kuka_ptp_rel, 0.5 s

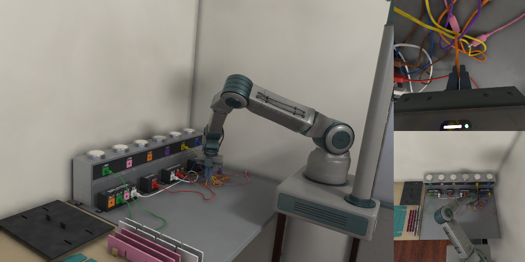R joints -41 66 -55 107 75 51 18, 550 9 34, 1 1 -100, -95 -31 -2, 3. Torso joints 586. Camera -154 1229 573, 53 -82 -22, -83 -55 8

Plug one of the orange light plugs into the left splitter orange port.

PTP_REL {A1 -2.65, A2 -3.59, A3 -1.60, A4 3.94, A5 -1.74, A6 -0.07, A7 0.13}
GRIP(0.0)
